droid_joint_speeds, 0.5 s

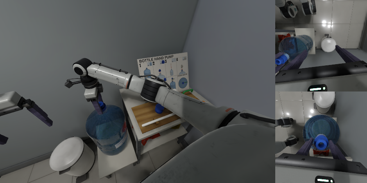R joints 73 1 -61 57 60 -103 154, 561 -25 73, 0 0 -100, 96 -29 0, 71. L joints 95 45 -87 91 94 -97 46, 504 248 155, 0 0 -100, 0 100 0, 128. Torso joints 281. Base. Head -30 41. Camera 143 -42 508, 65 -37 -66, -50 -87 0

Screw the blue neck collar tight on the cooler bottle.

[0.09, 0.05, -0.19, 0.01, 0.19, 0.09, -1.94, 0.45, 0.00, 0.00, 0.00, 0.00, 0.00, 0.00, 0.00, 0.00, 0.000, 0.000, 0.000, 0.000, 0.00, 0.00]
